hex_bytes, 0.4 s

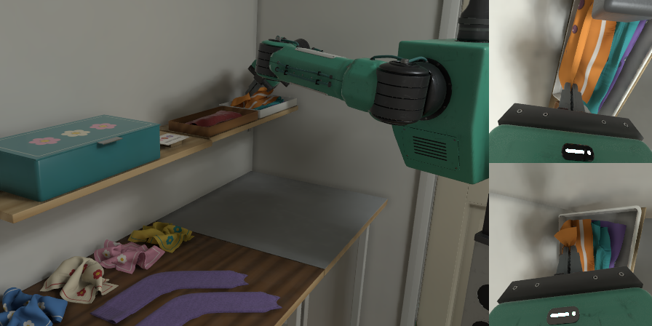R 100 309 1987, -45 74 51, 76 61 -22, 2. L 28 306 1847, -52 75 41, 70 64 -30, 2. Base. Camera 689, 1 30 96, 100 -3 0

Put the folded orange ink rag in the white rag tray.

7D48A681A7B280F808FB97E58D48187A98137FDFC0800800800
